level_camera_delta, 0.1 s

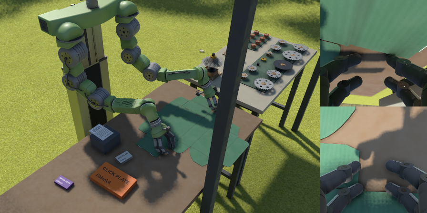R 56 1197 1120, 42 84 -35, -63 0 -77, 33, tips 18 -24 147, 18 24 147, -18 24 147, -18 -24 146. L 373 1197 1488, 52 83 -19, 33 0 94, 33, tips 18 25 146, 18 -25 147, -18 -24 147, -18 24 147. Base. Camera 2002, 1 63 78, 100 -1 0

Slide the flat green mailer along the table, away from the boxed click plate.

R487503531501501500501t500500500i500500500m500500499r500497501 L491503529501501500499t500500501i500501500m500500500r500500500 B500500500
